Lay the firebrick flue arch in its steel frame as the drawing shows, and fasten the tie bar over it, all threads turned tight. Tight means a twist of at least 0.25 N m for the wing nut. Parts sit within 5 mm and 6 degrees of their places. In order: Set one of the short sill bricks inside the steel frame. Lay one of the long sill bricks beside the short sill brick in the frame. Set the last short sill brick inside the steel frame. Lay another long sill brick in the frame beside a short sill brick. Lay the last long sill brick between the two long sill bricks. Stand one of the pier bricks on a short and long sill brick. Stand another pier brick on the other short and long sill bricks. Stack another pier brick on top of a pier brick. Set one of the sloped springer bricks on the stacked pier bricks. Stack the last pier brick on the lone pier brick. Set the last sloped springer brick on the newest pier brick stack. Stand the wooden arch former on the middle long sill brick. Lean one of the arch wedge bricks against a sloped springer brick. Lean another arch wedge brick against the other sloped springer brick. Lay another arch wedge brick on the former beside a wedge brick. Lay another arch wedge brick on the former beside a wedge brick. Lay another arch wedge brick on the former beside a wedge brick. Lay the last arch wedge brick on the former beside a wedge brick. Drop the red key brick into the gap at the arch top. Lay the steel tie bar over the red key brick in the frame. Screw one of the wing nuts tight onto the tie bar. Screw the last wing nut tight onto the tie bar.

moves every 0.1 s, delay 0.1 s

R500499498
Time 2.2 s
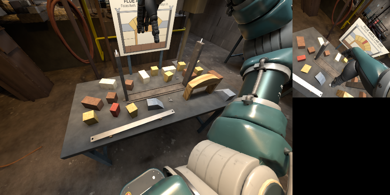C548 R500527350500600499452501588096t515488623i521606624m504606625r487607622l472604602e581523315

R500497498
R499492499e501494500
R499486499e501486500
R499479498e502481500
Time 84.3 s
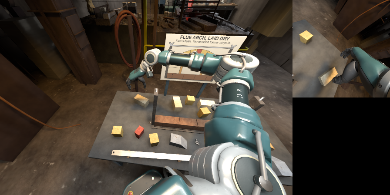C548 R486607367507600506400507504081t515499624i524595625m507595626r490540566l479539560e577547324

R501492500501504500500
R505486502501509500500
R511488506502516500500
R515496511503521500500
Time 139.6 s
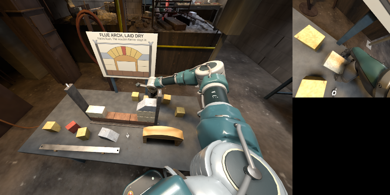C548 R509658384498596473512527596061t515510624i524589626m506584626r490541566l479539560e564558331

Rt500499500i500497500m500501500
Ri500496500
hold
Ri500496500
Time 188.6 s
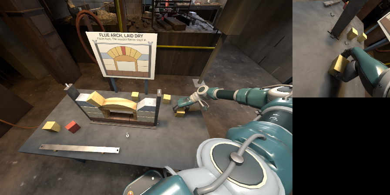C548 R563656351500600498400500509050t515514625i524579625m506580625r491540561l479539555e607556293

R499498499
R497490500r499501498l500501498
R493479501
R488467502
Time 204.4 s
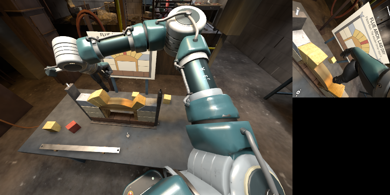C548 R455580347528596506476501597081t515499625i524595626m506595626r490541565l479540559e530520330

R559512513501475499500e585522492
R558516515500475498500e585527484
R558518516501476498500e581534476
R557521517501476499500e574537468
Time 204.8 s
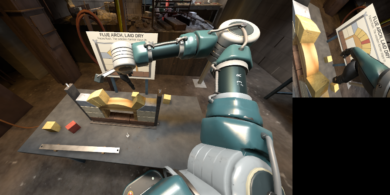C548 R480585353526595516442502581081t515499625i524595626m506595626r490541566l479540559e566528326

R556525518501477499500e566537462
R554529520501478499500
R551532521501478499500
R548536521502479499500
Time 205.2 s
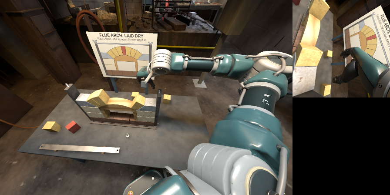C548 R504596361520595525418502557081t515499625i524595626m506595626r490541566l479540559e593544311

R546539522502481499500
R543542523501483500500
R541544523501485500500
R538547523502490500500
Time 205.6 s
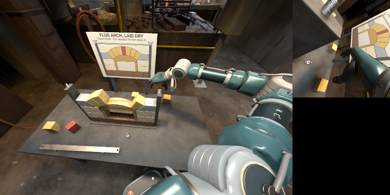C548 R523613371511595529405502531081t515499625i524595626m506595626r490541566l479540559e603553300

R535548522502495499500
R530546520501498499500
R525542517
R518534512
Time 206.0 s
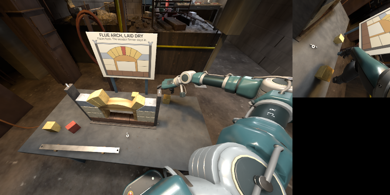C548 R539636381508595531402501521081t515499625i524595626m506595626r490541566l479540559e601555303

R511525507
R504513502
R500504499
hold
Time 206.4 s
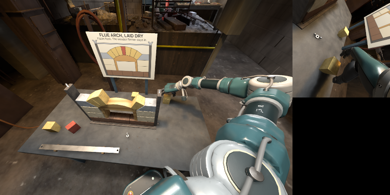C548 R544645384508595531402501521081t515499625i524595626m506595626r490541566l479540559e599556305

hold
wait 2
R499497498
hold
R499498498
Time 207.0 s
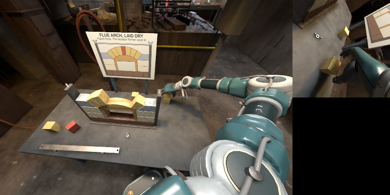C548 R544645384508595532402501521081t515499625i524595626m506595626r490541566l479540559e599556305

hold
hold
R499507498t500504500i500498500m500495500
R499516498500501500500
R499520499i500498500m500495500
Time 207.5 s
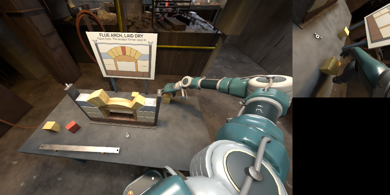C548 R544646384508595532402501521079t515500625i524595626m506594626r490541566l479540559e599556306

R498518499t500503500i500498500m500495500
R499513498t500503500m500495500
R499509498t500503500i500498500m500495500
R499504499t500503500i500498500m500495500
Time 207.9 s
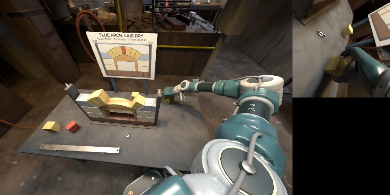C548 R543655384508595531402501522069t515505625i524592626m506586626r490541566l479540559e596559308

R499502499t500503500m500495500
Rt500503500i500498500m500495500
R499500498t500503500i500498500m500495500
Rt500503500m500500499
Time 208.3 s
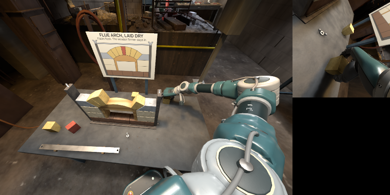C548 R543656384508595532402501522063t515508625i524590626m506581626r490541566l479540559e596560309

R500499498t500503500i500498500m500501500
Rt500504500i500498500
Ri500498499
Rt500499500i500497500
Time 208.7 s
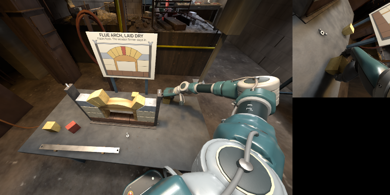C548 R543656384508595532402501522058t515511625i524587626m506582626r490541566l479540559e596560309

Ri500496500
Ri500495500
hold
Ri500495500
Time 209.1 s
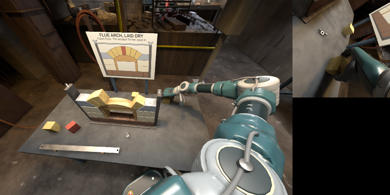C548 R543656384508595532402501522057t515510625i524582625m506582626r490541566l479540559e596560309

Ri500495500
Ri500499500
Rt501515498i499494499m500492498r500500499l500500499
Rt502531494i499487498m500485496r500500497l500500497
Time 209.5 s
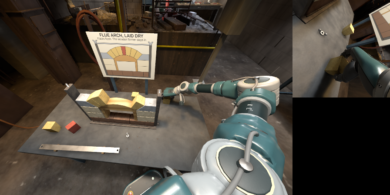C548 R543656384508595532402501522056t515510625i524580626m506581626r490541566l479540559e596560309

Rt503540489i498480496m500481494
Rt503538490r500500497
R499497498t503540489i498477495m499478494r500500497l501501498
R499489498l501501498
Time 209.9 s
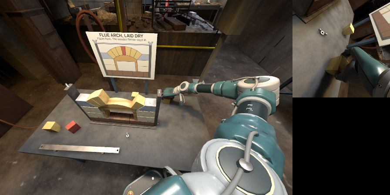C548 R543656384508595531402501522051t515513624i523579625m507579625r490540562l479540556e596560309

R498478498m499479494r500500497l500501498
R497465498
R495454497500501500500t503541488i499479495r500501497l500500498
R492445496499504500500
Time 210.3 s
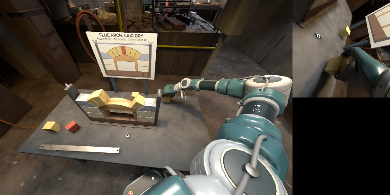C548 R543646384508595532402501522050t515513625i523578625m506578625r490540559l479541554e598557306

R488440494498508501500r500501498l500501498
R483439493497513501500
R477441491496516501500r499501499l500501499
R470444489495519502500
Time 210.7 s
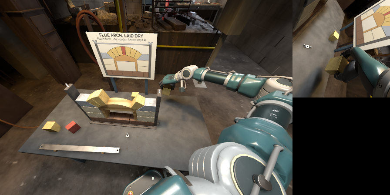C548 R537621382512595527407502535050t515513625i524578625m506578625r490542557l478542552e603554300

R465447487494521503500
R460452486494522504500
R457456485495523504500
R454460483495524505500e476474524
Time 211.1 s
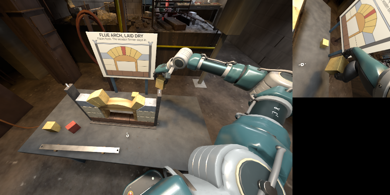C548 R523600377515598516422502562050t515513625i524578625m506578625r490542557l478542551e601551303

R451464482495525505500e470468527
R450467479496526506500e465469527
R449473476496526506500e463473526
R450479472497526507500e459474524
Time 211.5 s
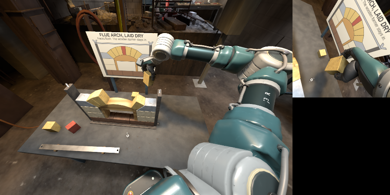C548 R502586369512599505450502587050t515513625i524578625m506578625r490542557l478542551e589539314

R452486466497526507500e458475521
R460498457498525507500
R470509452498524507500
R482519454499520506500
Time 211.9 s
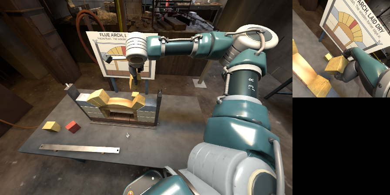C548 R484582354503600500485501599050t515513625i524578625m506578625r490542557l478542551e572529324

R491523461499517505500
R496522472500513504500e484502507
R497518482500509502500e488503506
R498509491e494501503
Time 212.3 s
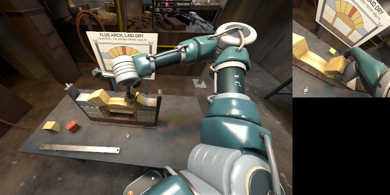C548 R480591340497600501508500600050t514513625i524578625m506578625r490542557l478542551e561529328

R499502496
hold
hold
hold
hold
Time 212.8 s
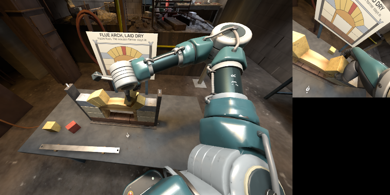C548 R480593339497600500510500599050t514513625i524578625m506578625r490542557l478542551e559529329

R499500499
hold
R500500499
hold
Rt505541488r500501499
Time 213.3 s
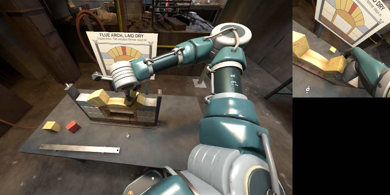C548 R480593339497600500510500600050t514513625i524578625m506578625r490542557l478542551e559529329

hold
R500500499500501501500
R501503499499502501500
R502505499499502501500
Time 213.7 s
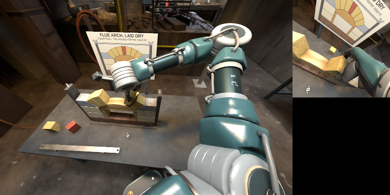C548 R480594339496600500511500599050t515513625i524578625m506578625r490543556l478542551e559529329

R502506499499502502500
R501506499
R500507499
R499507499500501500500
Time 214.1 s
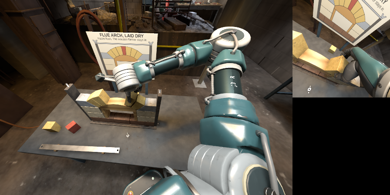C548 R480597339494600499513502599050t515513625i524578625m506578625r490543556l478542551e560532329

R499506499
R499504499
R499503498
R499502498
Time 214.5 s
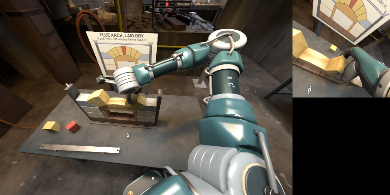C548 R480600339494600499514502599050t515513625i524578625m506578625r490543556l478542551e559533330

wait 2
Rt501522497i499489499m500490498
Rt500501500i500499500m500499500
Rt500499500i500501500m500501500
R500501499t500499500i500502500m500501500
R500500498t500499500i500502500m500502500
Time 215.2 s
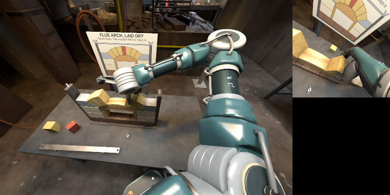C548 R480600339494600499514502599054t515511625i524580625m506580625r490543556l478542551e559533330

Rt500498500i500502500m500502500
R500498498t500493499i500507500m500509500r500499504l501498502
R500496499500499499500t500490499i500512500m500513500l500499502
R500487499500497499500t500490500i500513500m500512500r500498507l501498505
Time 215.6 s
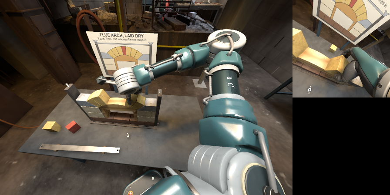C548 R480600339494600499514502599060t515508624i524583625m506584625r490542557l478541552e560533330

R499476500501493498500t500494500i500507500m500506500l500499504e508488494
R499465505502487496500r500501503e513485491
R498460513502480495500r500500502l500500502e517487489
R498468528504474494500t500501500r500500502
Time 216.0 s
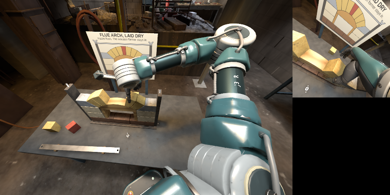C548 R480588341499600499499501600081t515498624i524595626m507595625r490541563l478540557e564527327

R498482541506468493500r500499502l500500502
R498498549507466492500
R498509552507466493500
R497519552508467495500l501500501e509517500
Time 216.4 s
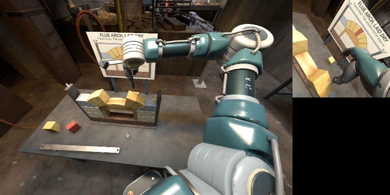C548 R480582357507600506460497592081t515499624i524595626m507595625r490541565l478539559e570530325

R496526551509468497500e505518502
R496535546509469498500e502521504
R497545540509471499500e498523506
R498554531509473500500
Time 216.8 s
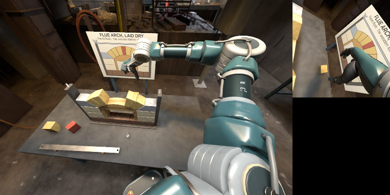C548 R478593379507598519422493562081t515499624i524595626m507595625r490540566l479539559e572537326

R499560523508474500500
R499561516507477501500
R500559511507481501500
R500558506506484501500
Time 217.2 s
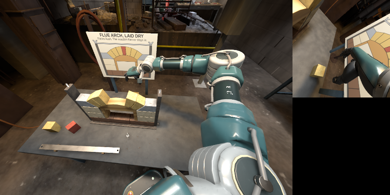C548 R477617390497595530404489527081t515499624i524595626m507595625r490540566l479539559e569549329

R500557502504486502500
R500548500503491501500
R500537499502496500500e492528499
R499521498e495515499
